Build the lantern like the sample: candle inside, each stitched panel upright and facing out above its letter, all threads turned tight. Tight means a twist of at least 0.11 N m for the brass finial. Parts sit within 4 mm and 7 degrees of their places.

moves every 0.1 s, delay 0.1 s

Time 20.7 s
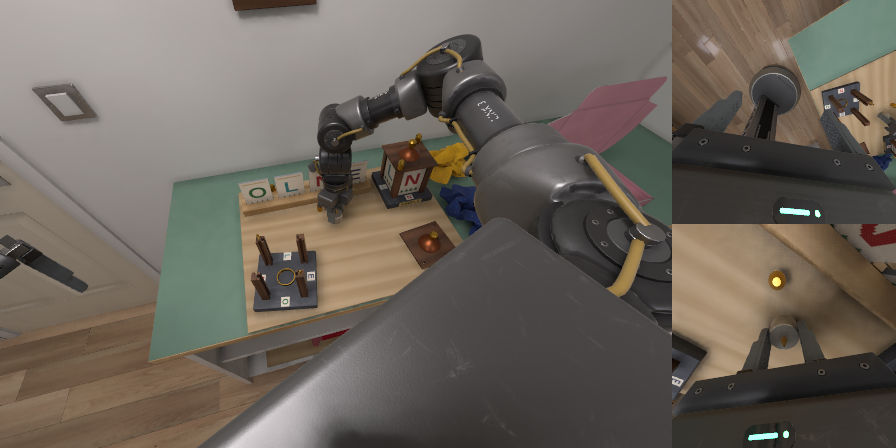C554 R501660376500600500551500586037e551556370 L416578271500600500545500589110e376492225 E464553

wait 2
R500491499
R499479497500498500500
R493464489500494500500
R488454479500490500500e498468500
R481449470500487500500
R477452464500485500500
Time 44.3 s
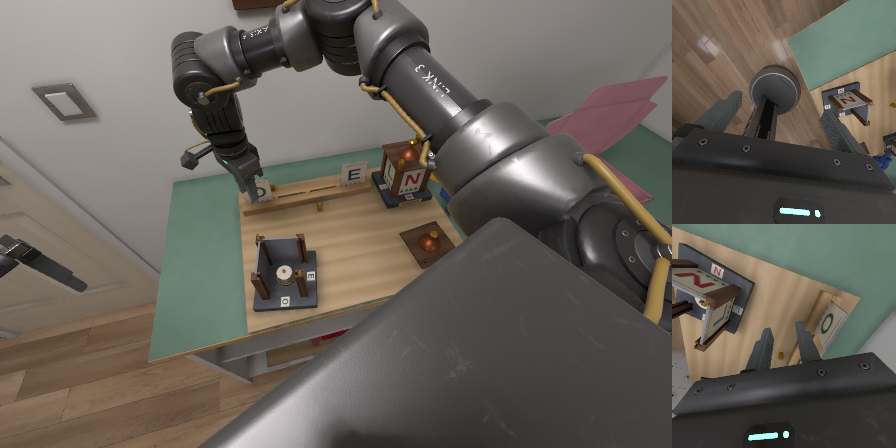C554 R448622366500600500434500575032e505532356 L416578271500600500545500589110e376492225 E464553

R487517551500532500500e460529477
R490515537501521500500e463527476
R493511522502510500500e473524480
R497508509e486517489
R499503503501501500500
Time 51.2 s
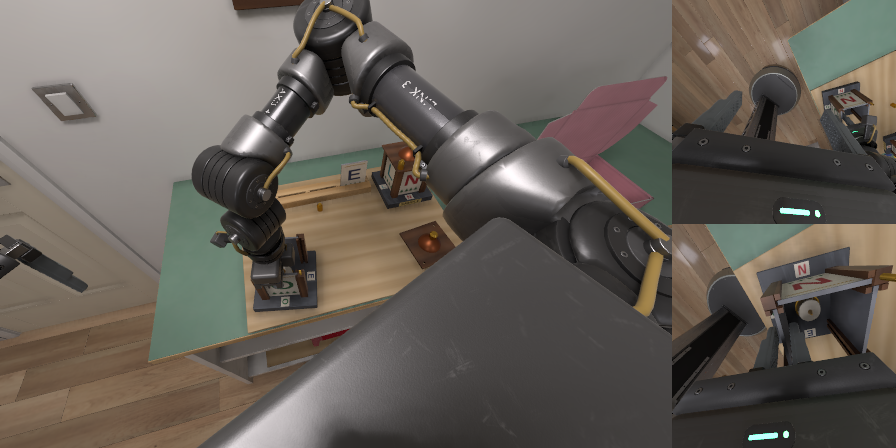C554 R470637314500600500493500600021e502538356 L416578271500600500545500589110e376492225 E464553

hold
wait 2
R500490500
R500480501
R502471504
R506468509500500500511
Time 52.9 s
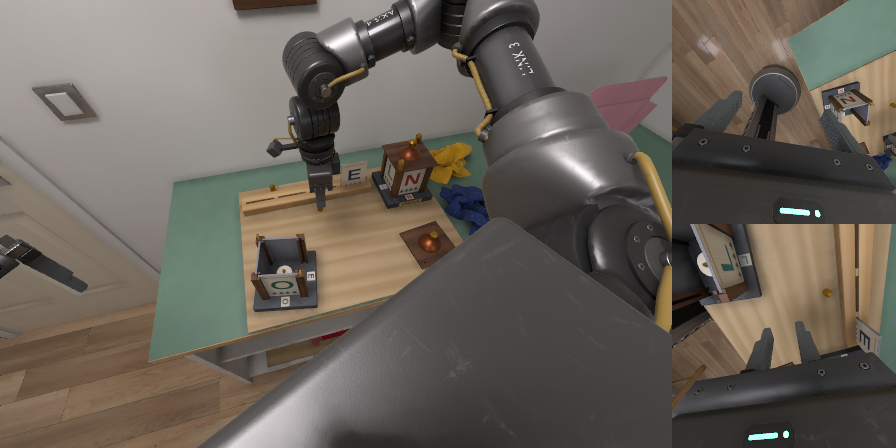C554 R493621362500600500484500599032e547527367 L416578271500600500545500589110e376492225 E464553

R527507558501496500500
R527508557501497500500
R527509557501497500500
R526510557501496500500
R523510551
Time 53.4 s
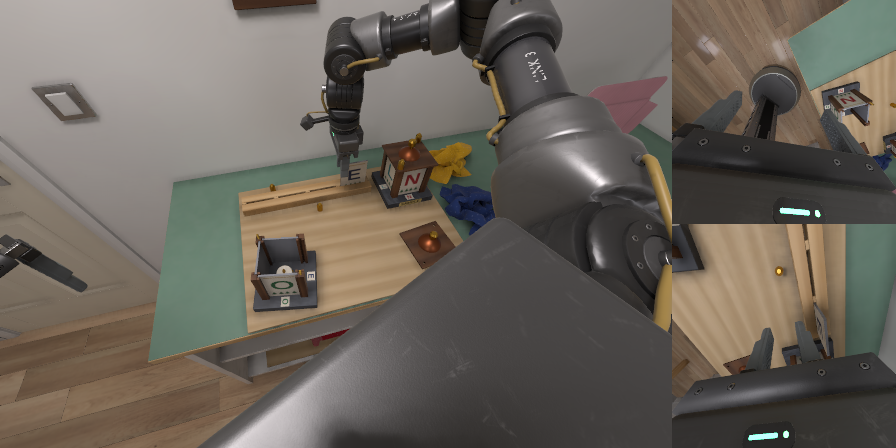C554 R507625391500600500478500598032e558531368 L416578271500600500545500589110e376492225 E464553

R520510545501498500500
R514509532
R508507520501499499500
R503504508
hold
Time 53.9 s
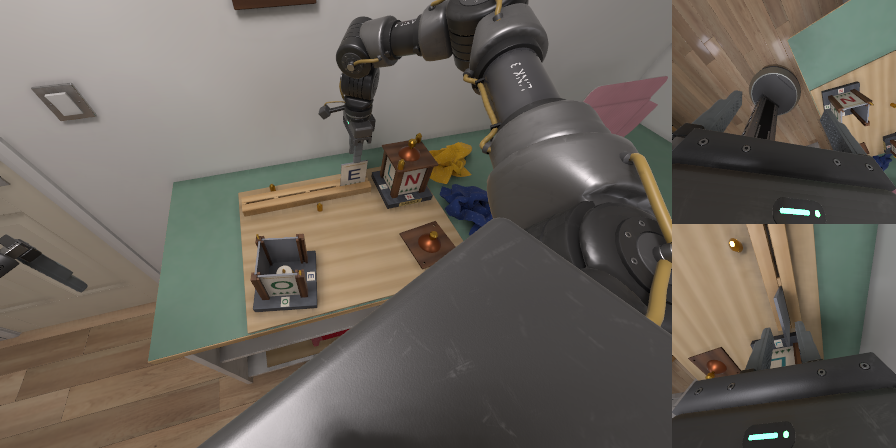C554 R515630408500600500475500597032e556536368 L416578271500600500545500589110e376492225 E464553

hold
hold
hold
R499506500e503509501
R499514500e503517502
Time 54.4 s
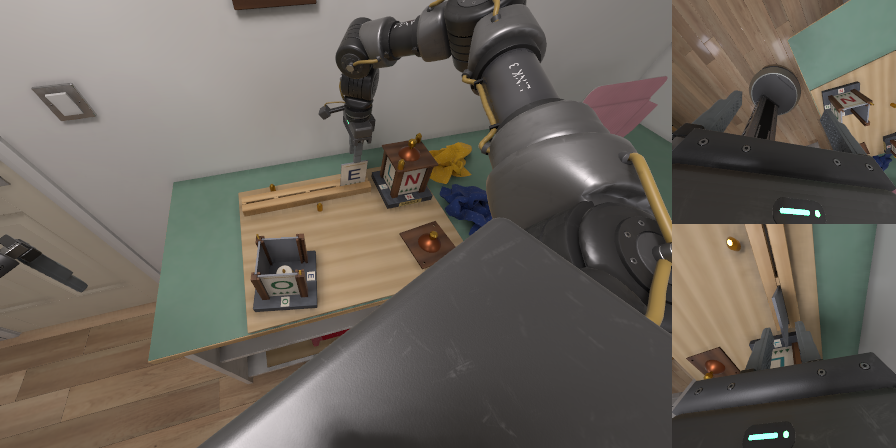C554 R515630409500600501475499597032e556536369 L416578271500600500545500589110e376492225 E464553

R500521500
R500521500
R499517500
R500511499500500500468
R500506500
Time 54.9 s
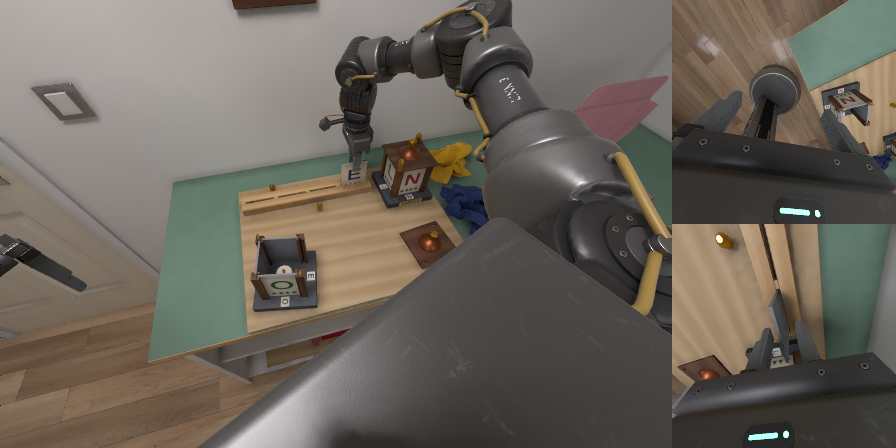C554 R515639408500600500475500597032e555543369 L416578271500600500545500589110e376492225 E464553

R500503500
hold
hold
hold
hold
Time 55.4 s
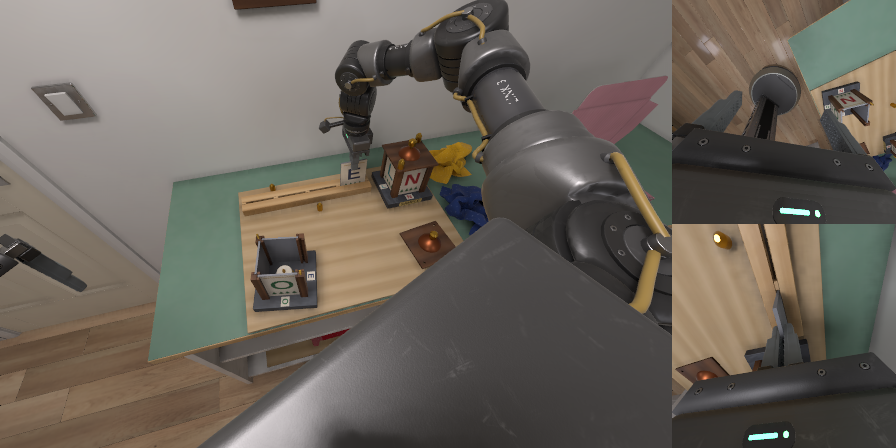C554 R515640409500600500475500597004e555544370 L416578271500600500545500589110e376492225 E464553

hold
R500491500
R500481499
R499471497500499501500
R497467491500497500500
R491466476500489500500
R484467460500482500500
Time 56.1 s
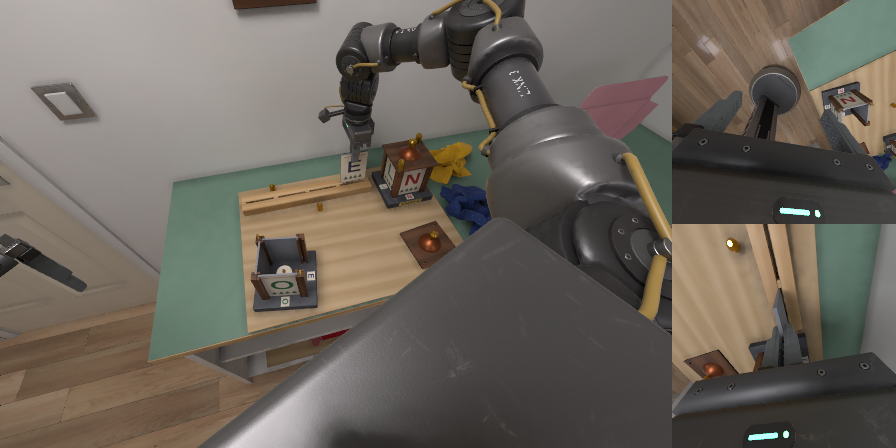C554 R514629406500600501472499596004e558536368 L416578271500600499545500589110e376492225 E464553

R480471449500476500500
R477473445499472499500e501476495
R477476442499470499500e494478496
R476478442499470500500e490480496
R476480441499469500500e483473493
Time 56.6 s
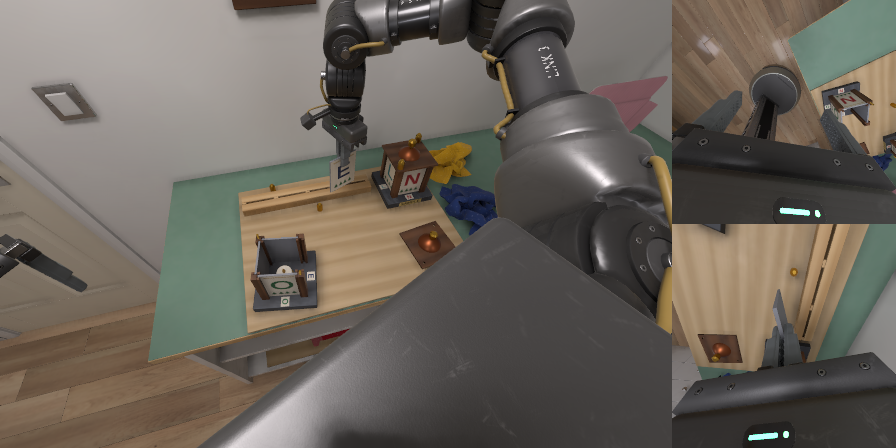C554 R504616383500600501437499577004e560528367 L416578271500600500545500589110e376492225 E464553

R476481441499469500500e477472492
R476482440499469499500e472474492
R475483440499470500500e469479492
R475484440499470500500e465480490
R476486441499471500500e462482489
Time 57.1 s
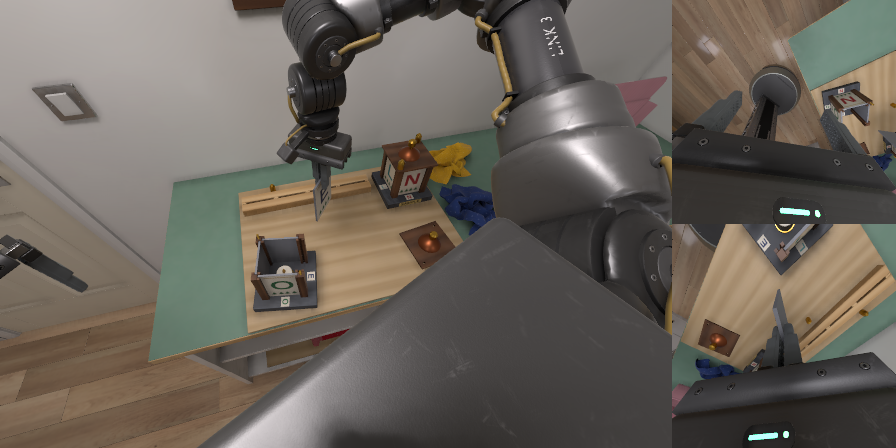C554 R491606351500600501404499529004e545513362 L416578271500600500545500589110e376492225 E464553

R478490444499474499500e460484488
R480493450499479500500
R485498463499487500500
R491502478499494500500
R496503490
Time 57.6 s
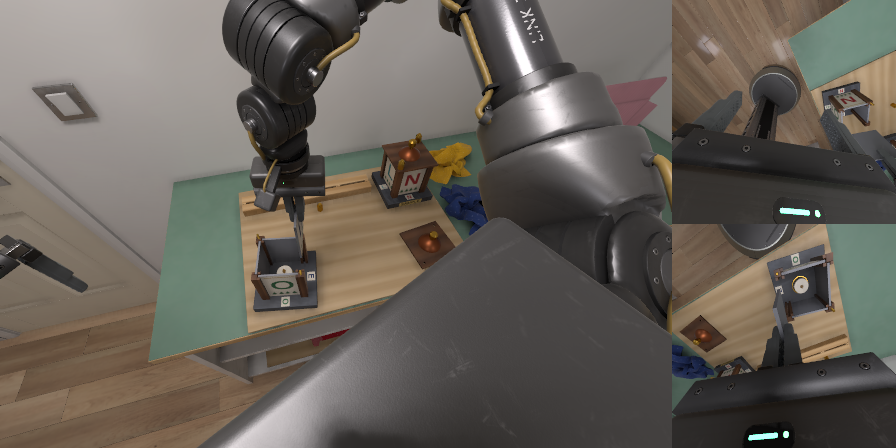C554 R482602327500600501400500494004e529508357 L416578271500600500545500589110e376492226 E464553

R499502497
hold
hold
hold
R500506500
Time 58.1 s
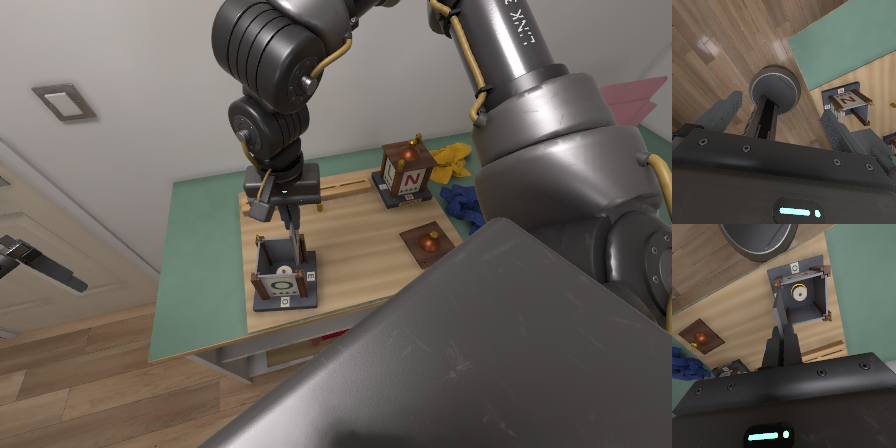C554 R481602326500600500400500494004e528508357 L416578271500600500545500589110e376492225 E464553

R501513500
R501517501
R500517501
R500521500
R500527499
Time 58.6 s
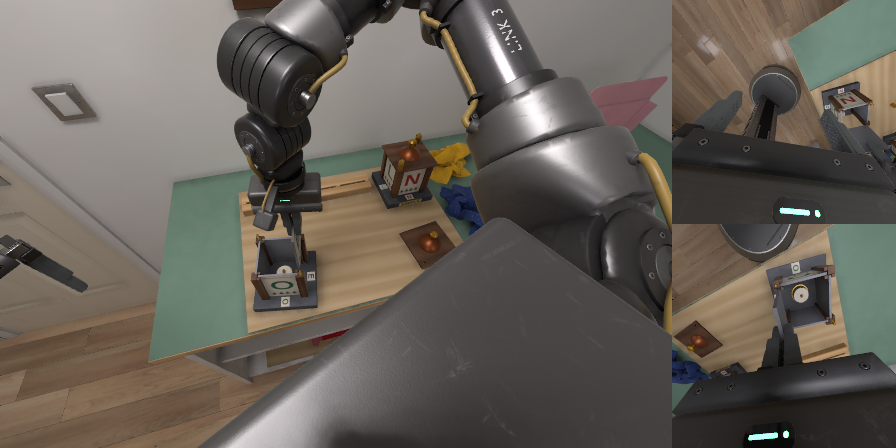C554 R481609326500600500400500494004e525515359 L416578271500600500545500589110e376492225 E464553

R500537500e486526505
R500543500
R500543500
R500539500
R500528500
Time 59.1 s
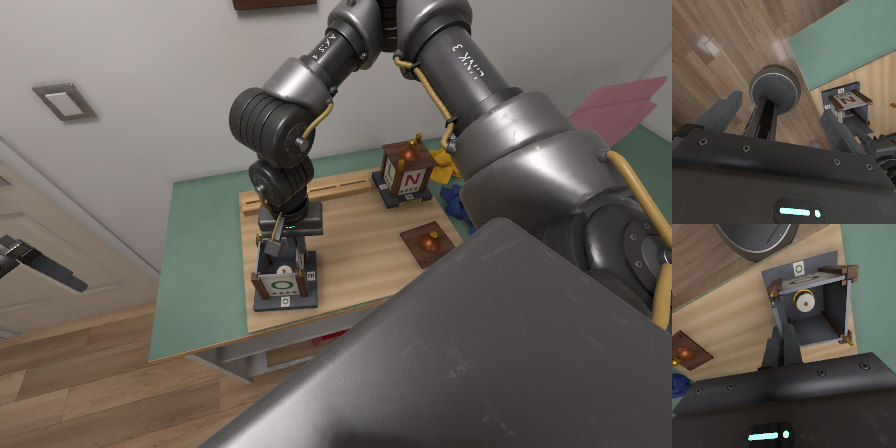C554 R481629326500600500400500494004e519530362 L416578271500600500545500589110e376492225 E464553

R500519500
R500510500
R500505500
hold
R500501500
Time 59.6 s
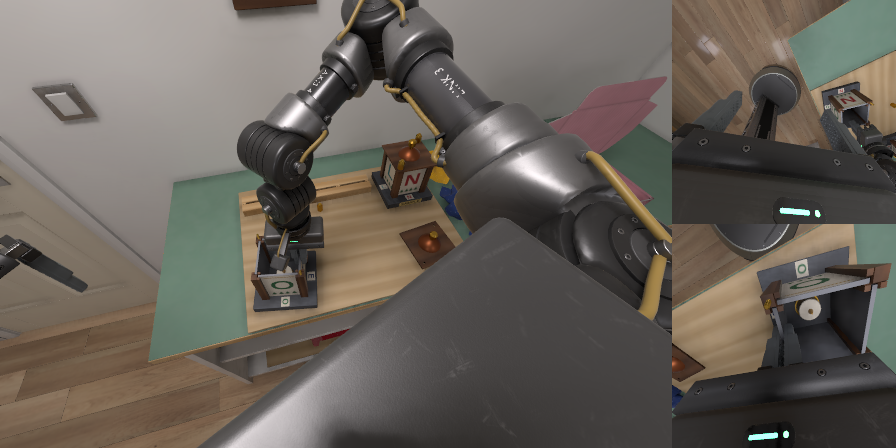C554 R481636326500600500400500494004e518535363 L416578271500600500545500589110e376492225 E464553

hold
hold
R500500500500500500517
hold
hold
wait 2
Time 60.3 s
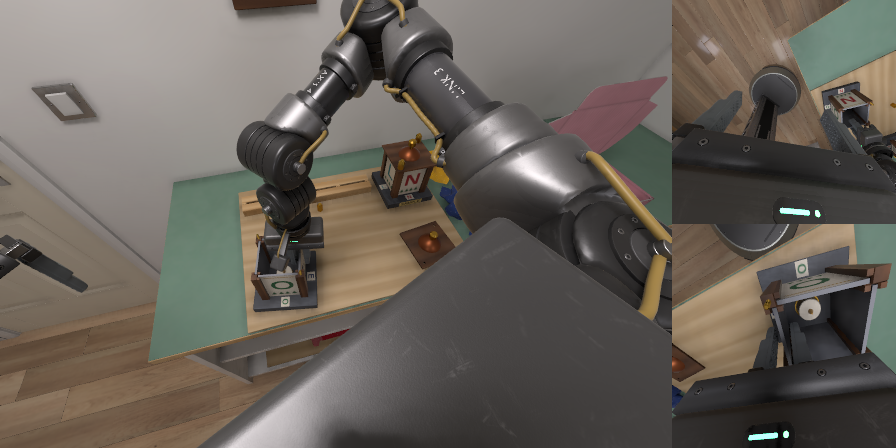C554 R481636326500600500400500493021e517535363 L416578271500600499545500589110e376492225 E464553

hold
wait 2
R500490500
R501479500
R502469502500501500500
R508467505500502500525
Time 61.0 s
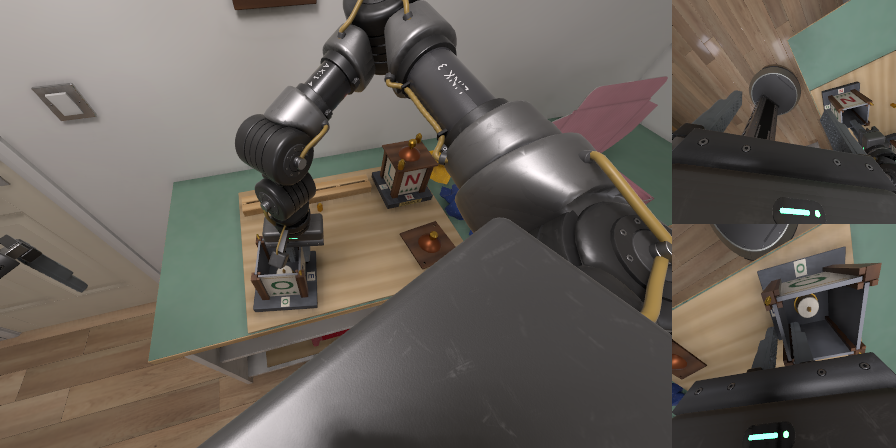C554 R481632326500600500400500494021e519532362 L416578271500600499545500589110e376492225 E464553

R523476515500508500500e534478504
R540490526500515500500e552490510
R553501532500522500500e565502513
R558507532499526500500e571510510
R559511529500527500500e573514506
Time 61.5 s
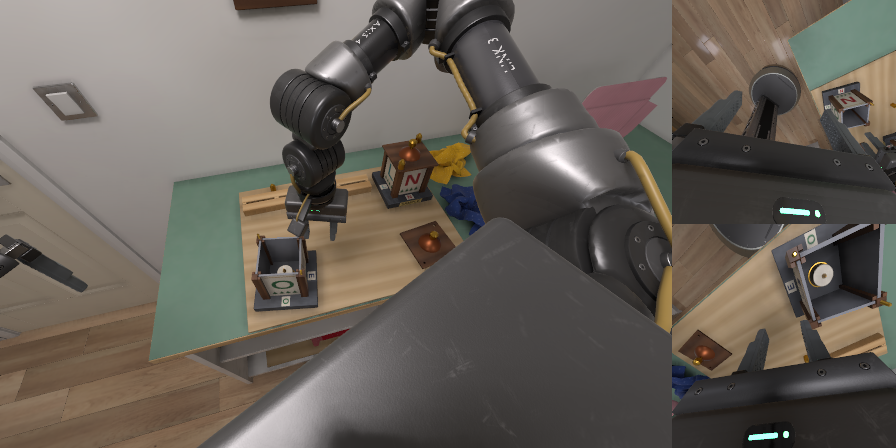C554 R495623335500600501401500513046e539525366 L416578271500600500545500589110e376492225 E464553

R560513526500527500500e573517499
R560514522500527499500e574518494
R562516519500528499500e573521487
R563518517500528500500e575523480
R563518515500527500500
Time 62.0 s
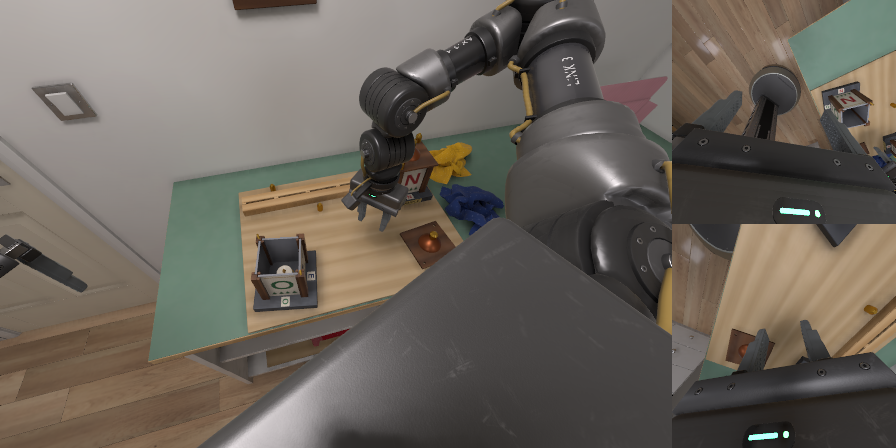C554 R526630348500600500419500558046e578533364 L416578271500600500545500589110e376492225 E464553

R562519512500527500500
R562521509501527499500
R557521504501523499500
R550520502500519499500
R535517501500512500500
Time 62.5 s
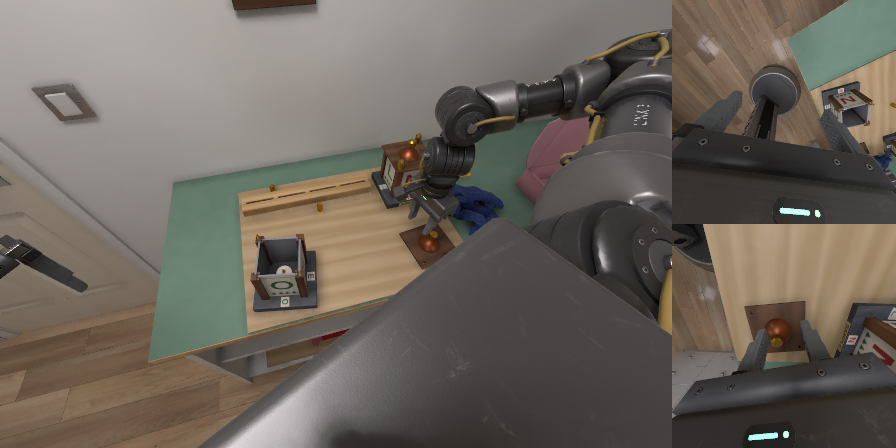C554 R560641353500600500456500590046e617550343 L416578271500600500545500589110e376492225 E464553

R520512500501506500500
R509507500
R502502500500500499500
hold
hold
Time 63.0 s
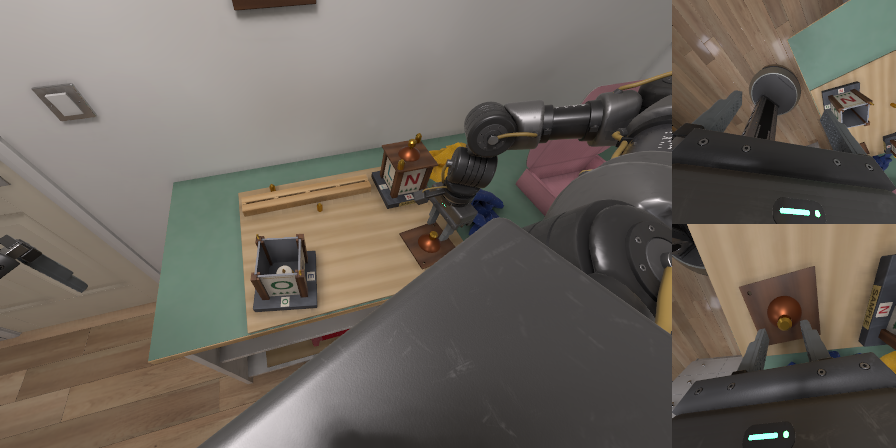C554 R568646353500600500464500593046e621553338 L416578271500600500545500589110e376492225 E464553

hold
R500505501
R500511501
R500516501
R500518500
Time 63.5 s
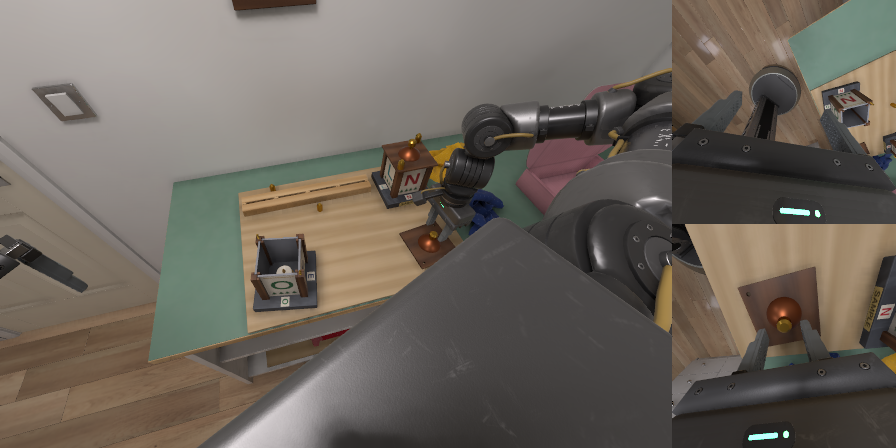C554 R567648353500600500464500593046e620553339 L416578271500600500545500589110e376492225 E464553

R500514500
R500509500500500500465
R500505500e500503499
Re501504497
hold
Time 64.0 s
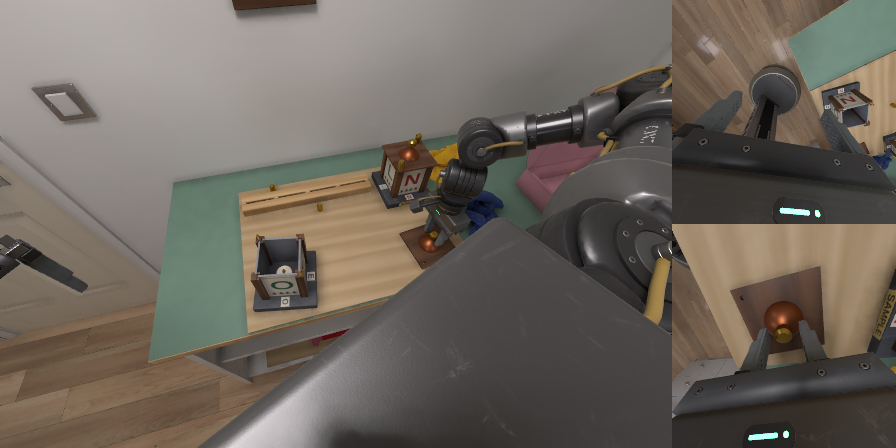C554 R568654354500600500464500593034e618553342 L416578271500600500545500589110e376492225 E464553

hold
hold
hold
hold
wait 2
R495491500500499500500
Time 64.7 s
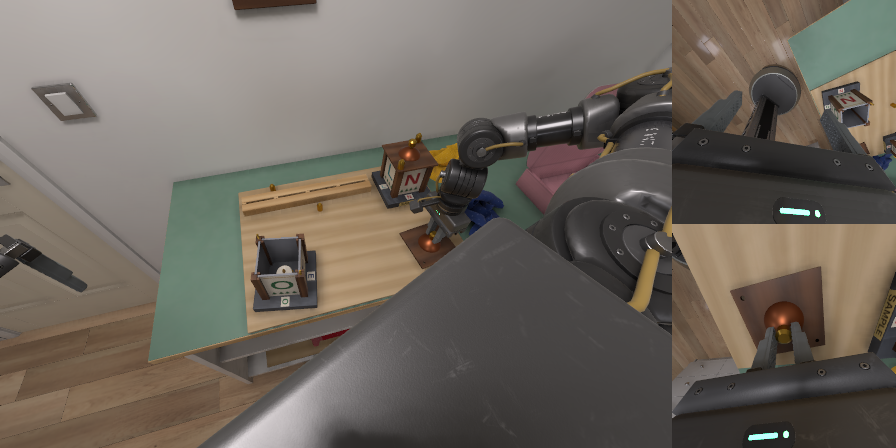C554 R568654353500600500464500593021e619554341 L416578271500600500545500589110e376492225 E464553

R488481500500497500500
R471470500500491500500
R455464498500485500500
R444463497500480500500
R441466495500478500500
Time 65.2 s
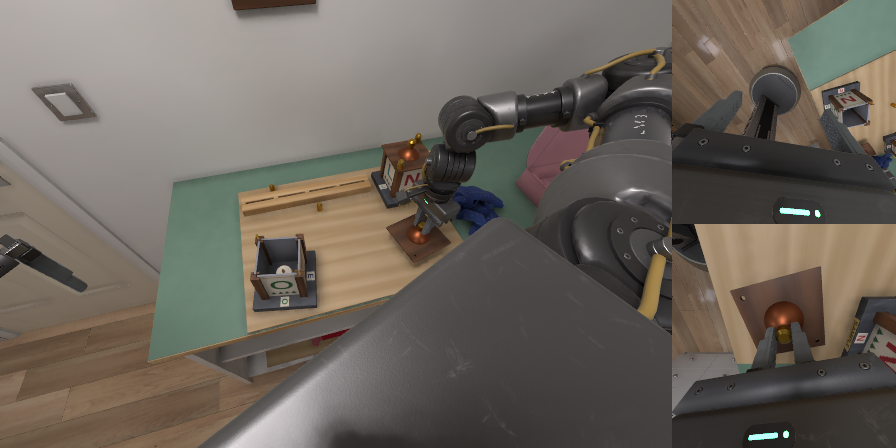C554 R554642353500600500450500587021e612551347 L416578271500600500545500589110e376492225 E464553

R439467492500477500500
R440469489500477500500e432467530
R440470487500476500500e429461524
R440471485500476500500e431464517
R439473483500477500500e432471511
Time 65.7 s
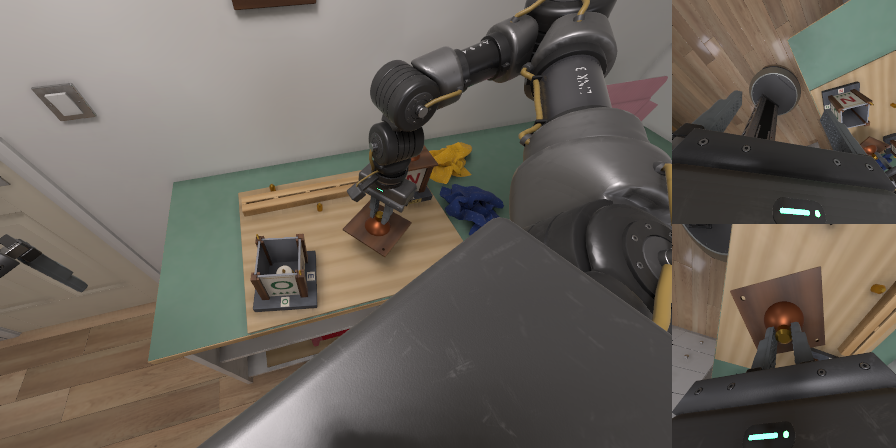C554 R524626349500600501420500559021e580536364 L416578271500600499545500589110e376492225 E464553

R439474481500477500500e432474505
R440475479499477500500e434475499
R440477477499477500500e434477493
R440480474500477501500e436480489
R441483472500477501500e437484485
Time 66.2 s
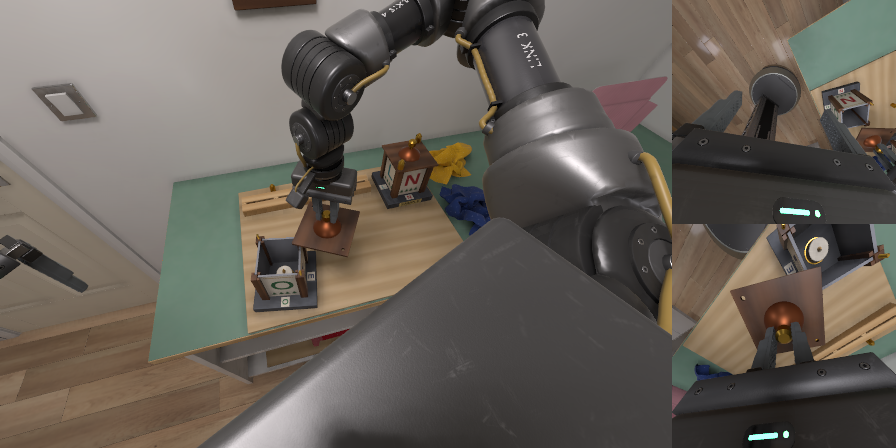C554 R493613338501600500402501522021e545523365 L416578271500600499545500589110e376492225 E464553

R446491471500480501500e441491483
R453499473500485500500e447497483
R469507481500491501500
R484510490
R496508497500499501500
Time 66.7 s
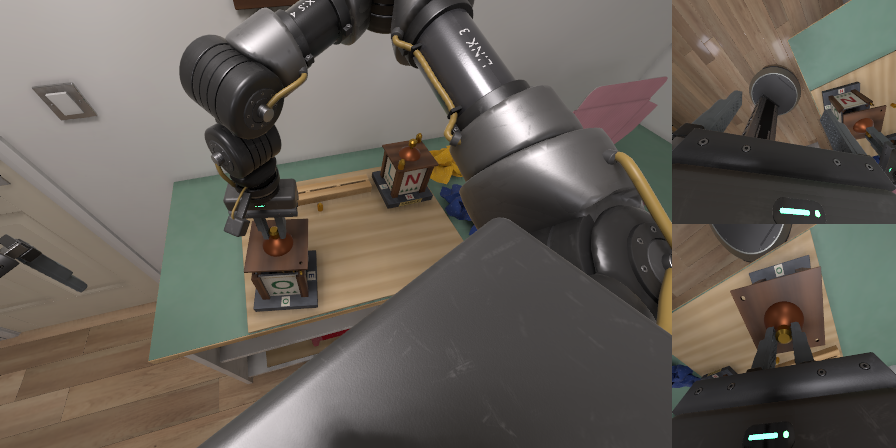C554 R470612326500600501400500495021e518519358 L416578271500600500545500589110e377492225 E464553

hold
hold
hold
hold
R500503499
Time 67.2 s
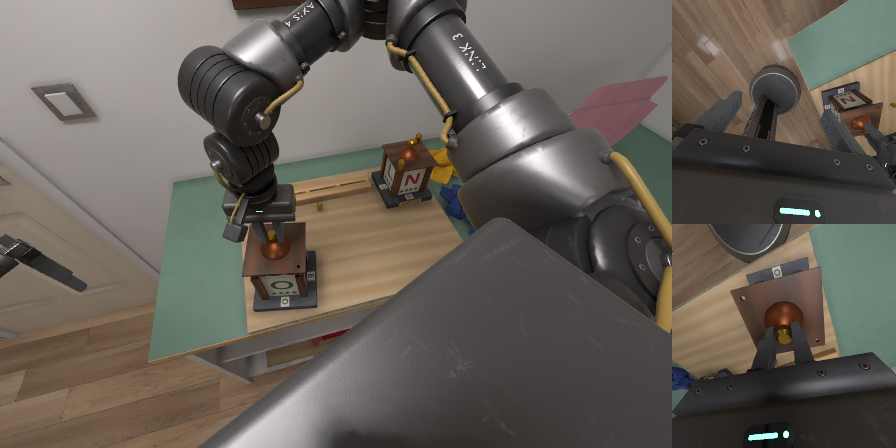C554 R469613325500600501400500494021e515520358 L416578271500600500545500589110e376492225 E464553

R501507499
R501510499
R500510500
R500510500
R500510500
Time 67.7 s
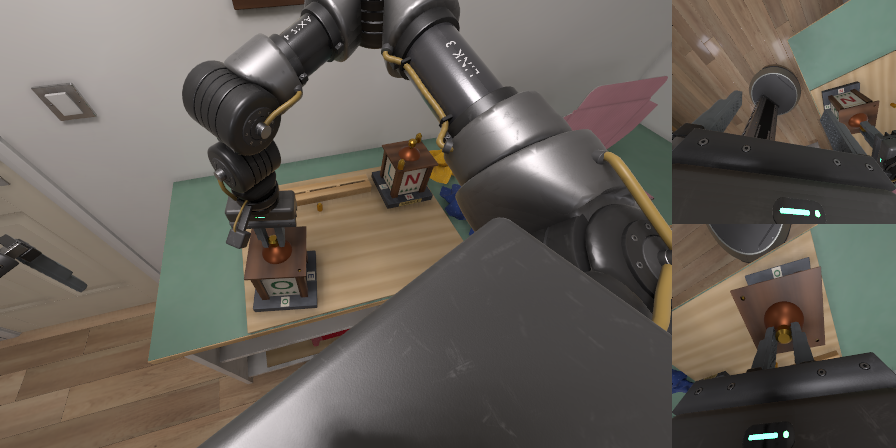C554 R469617325500600501400500495021e514523358 L416578271500600500545500589110e376492225 E464553

R500508499
R500505499
R500502500
hold
hold
hold
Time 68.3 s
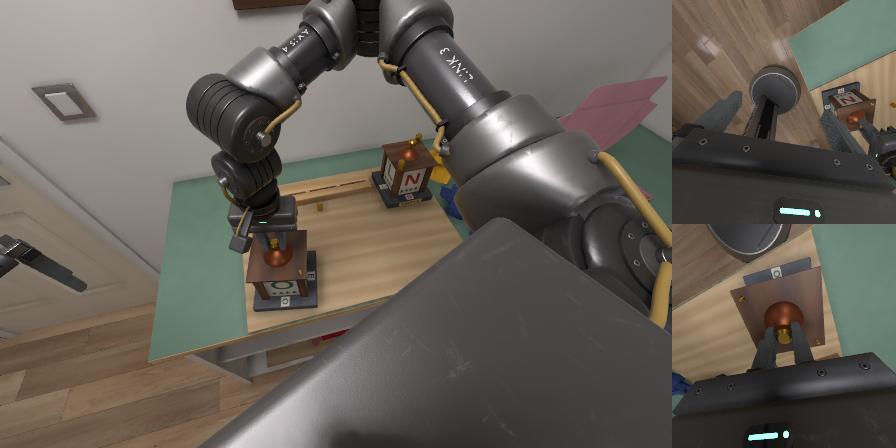C554 R469620325500600501400500495021e513526359 L416578271500600500545500589110e376492225 E464553

R500501500500500500519
R500500500
hold
hold
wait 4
R500491500
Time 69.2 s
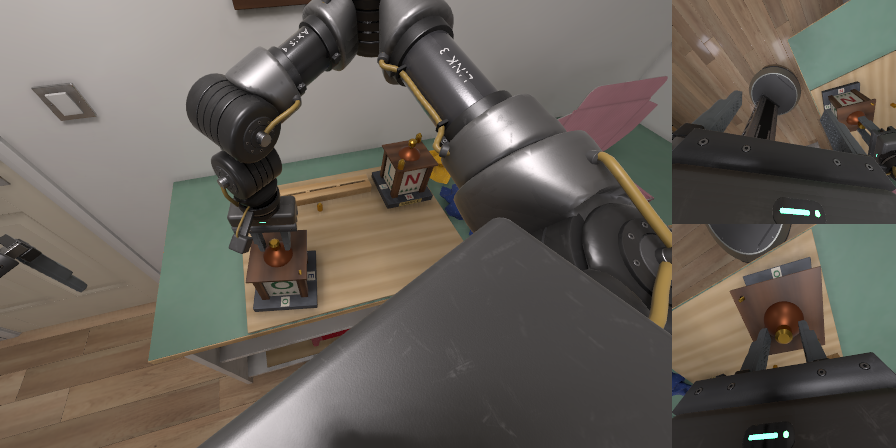C554 R469620325500600501400500495040e513526359 L416578271500600500545500589110e376492225 E464553

R501482501
R502475505
R504477511500499500500
R509491527500498500500
R513508542500497500500e529504512
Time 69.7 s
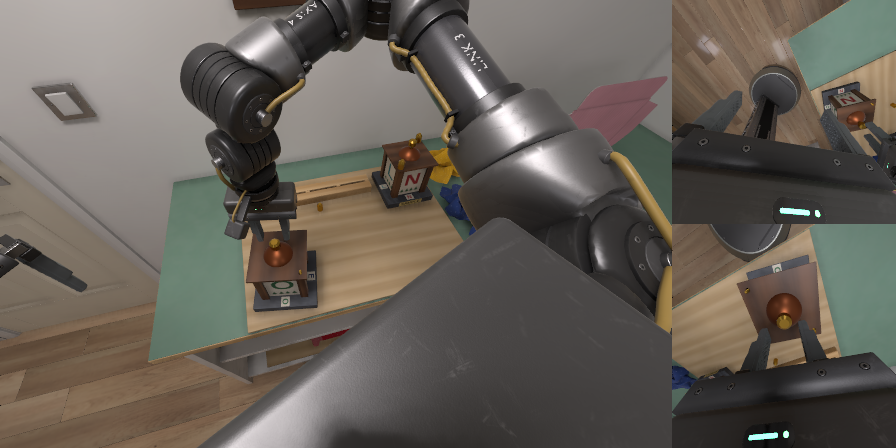C554 R470611328500600501400500494040e520520360 L416578271500600500545500589110e376492225 E464553

R516522552500496500500
R517527555500495500500
R517531553500495500500
R516532551500495500500
R515534550500496500500
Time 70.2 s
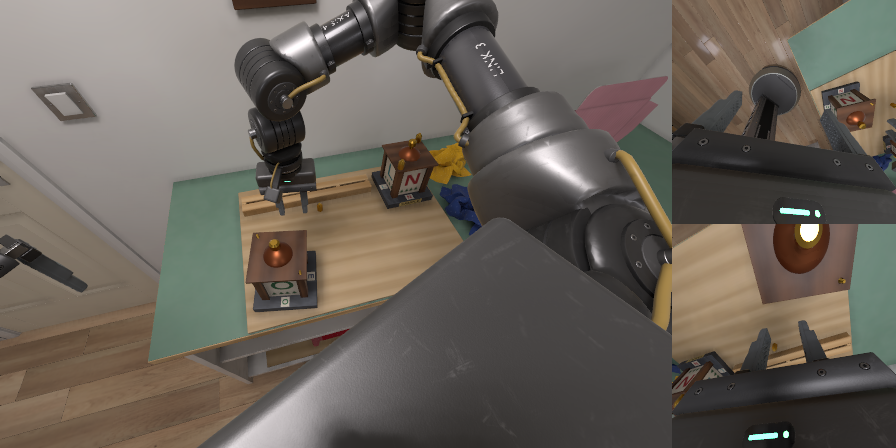C554 R478621351500600500401500487040e532527365 L416578271500600500545500589110e376492225 E464553

R515536550501496500500
R515538549501495500500e507523505
R515539546501495500500e505523504
R513539540501496500500e501524503
R510536532501497500500e498524502
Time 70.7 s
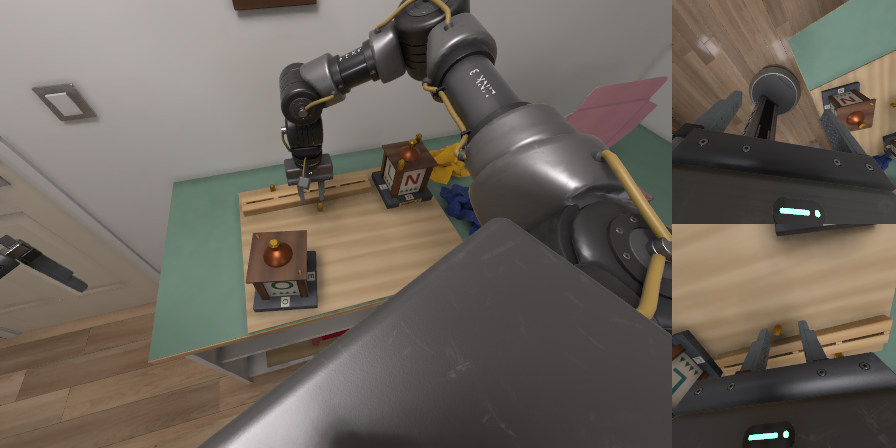C554 R486642378501600500402501478040e538543369 L416578271500600500545500589110e376492225 E464553

R505527520e496517501
R502519510500499501500
R500509503
hold
hold
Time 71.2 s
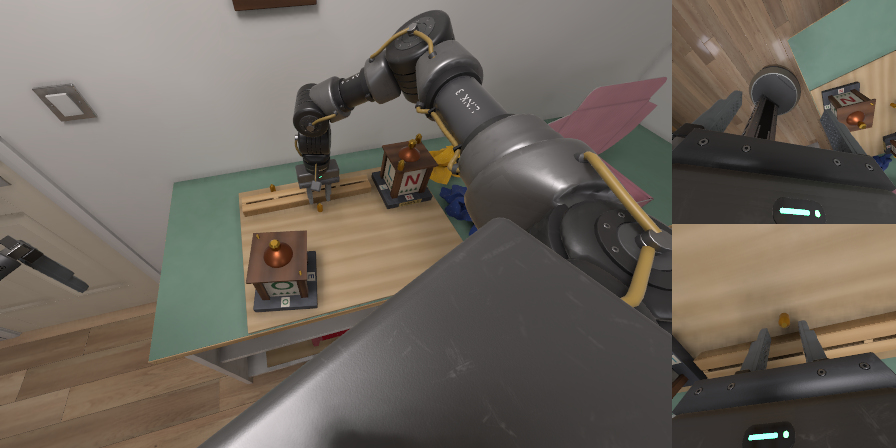C554 R489653386500600500403500475040e537549369 L416578271500600500545500589110e376492225 E464553

hold
hold
R499505499
R500511498
R500517498
R500518499
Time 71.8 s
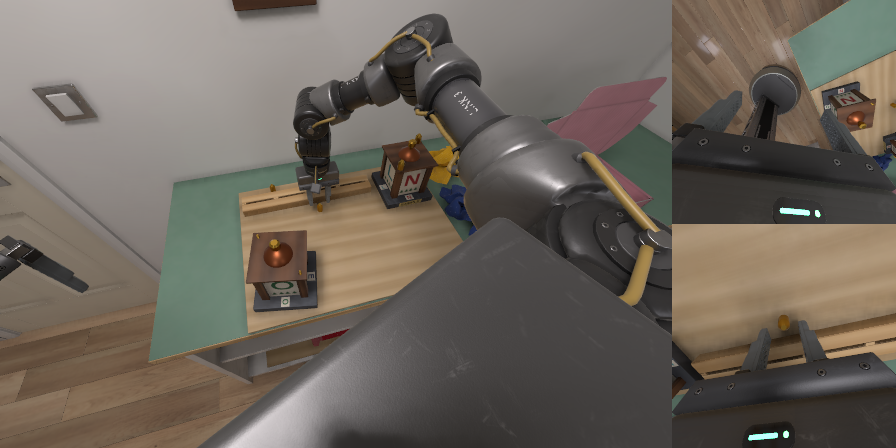C554 R489655386500600500403500476040e536550369 L416578271500600500545500589110e376492225 E464553

R500514500
R500509500501500500470
R500505499
hold
hold
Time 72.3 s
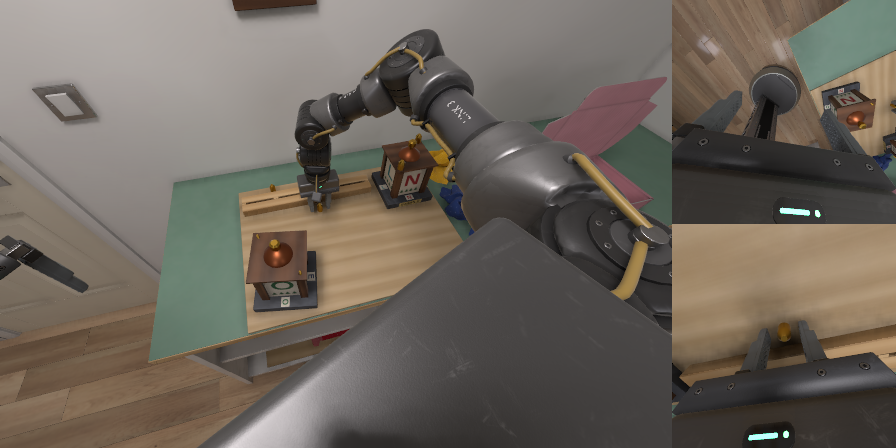C554 R489661385500600501403500476040e535554369 L416578271500600500545500589110e376492225 E464553

hold
hold
hold
hold
R501491497500497500500
R503481492500491500500e510488502
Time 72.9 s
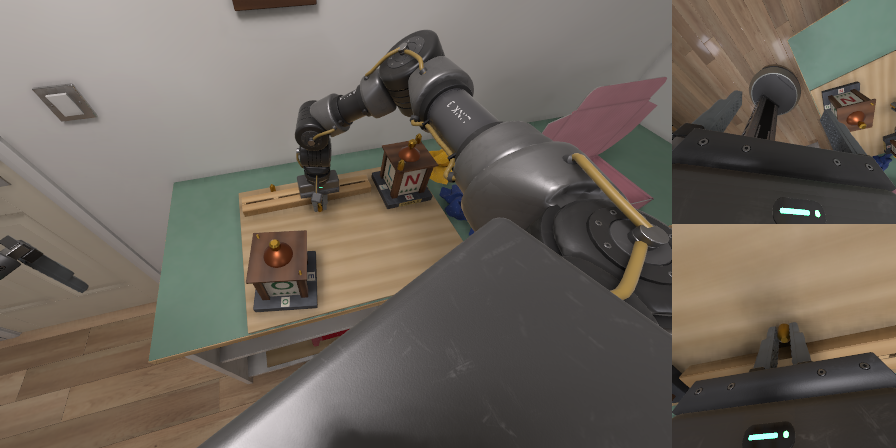C554 R489662385500600501403500476017e535554369 L416578271500600500545500589110e376492225 E464553

R505472481500474500500e516482502
R509470471500457499500
R508470466499448499500
R507471465499445499500e512479500
R505475464499444499500
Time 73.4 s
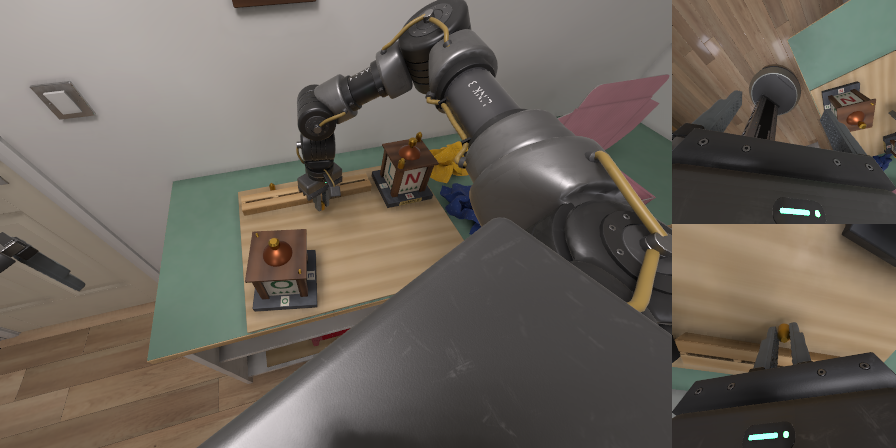C554 R491648375500600501429501430017e541543369 L416577271500600500545500589110e376491225 E464553

R504476464499443500500
R502478463499443500500
R501477463500444500500
R499477462500443500500e489477494
R498478462499444499500e485475493
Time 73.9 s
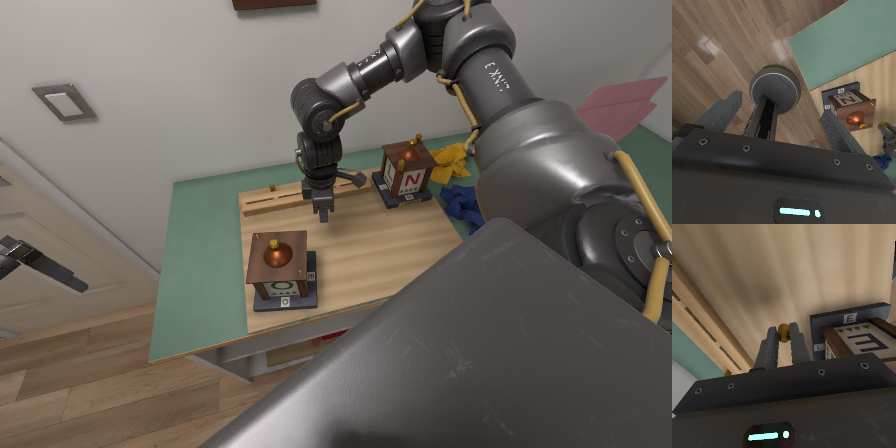C554 R493637357500600501520501402017e543535368 L416578271500600499545500589110e376492225 E464553

R496480462499444499500
R494480462499444500500
R493480461499443500500
R492481461500443500500
R489483461500444500500e469482487
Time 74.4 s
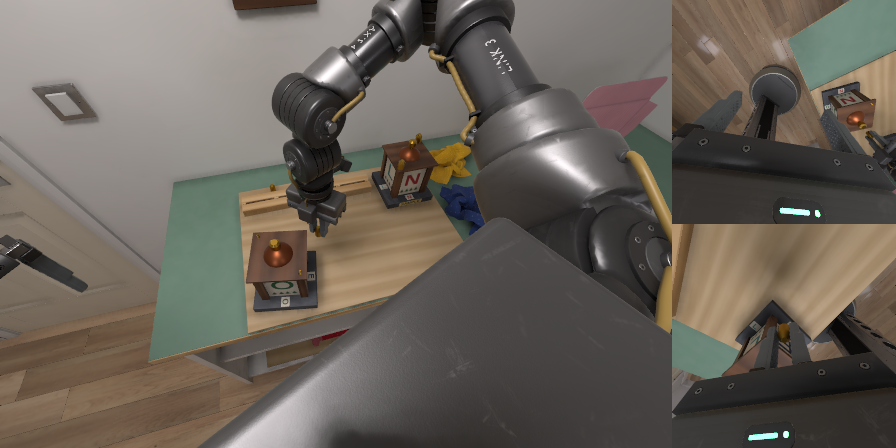C554 R490625335500600500596500473017e532522363 L416578271500600499545500589110e376492225 E464553

R487485461500445499500e465483485
R485488462499449499500e464486483
R485492464499456499500
R487499473499471500500
R492505483500485500500
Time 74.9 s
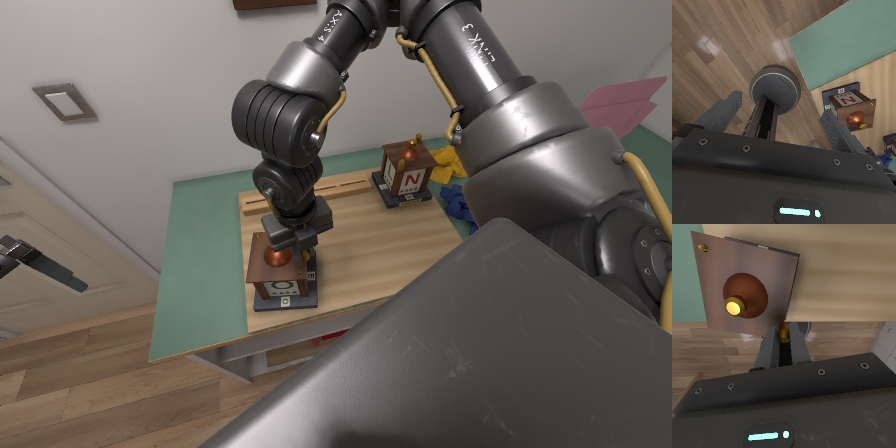C554 R484619318501600500585499552017e517516357 L416578271500600499545500589110e376492225 E464553

R496506493
hold
R500500500
hold
hold
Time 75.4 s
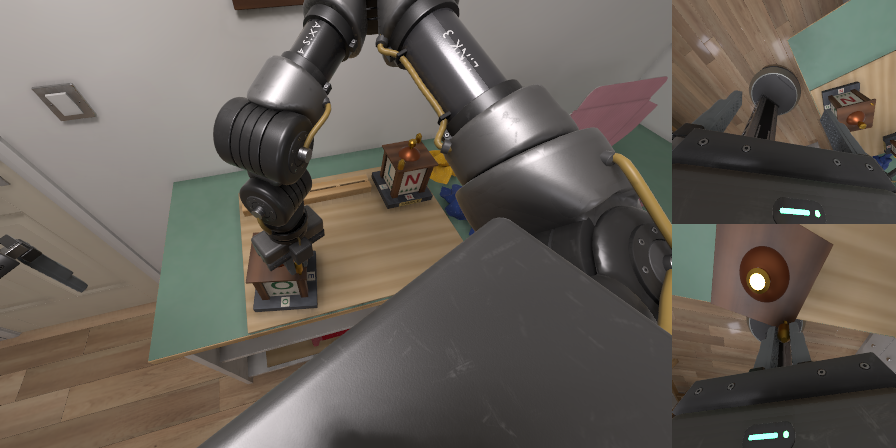C554 R482620313501600500577499563017e511518355 L416578271500600500545500589110e376492225 E464553

R501499501500493501500
R502499502499486501500
R502503502499488501500
R502507501500494500500
R501509500
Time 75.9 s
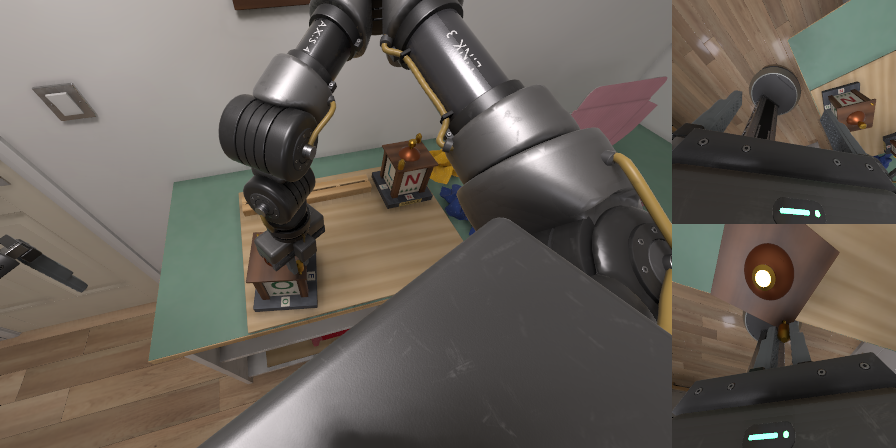C554 R482621314500600500568501573017e513519356 L416578271500600500545500589110e376492225 E464553

R499508499
R499508499
R500506500
R501504500
R501501500499500500504
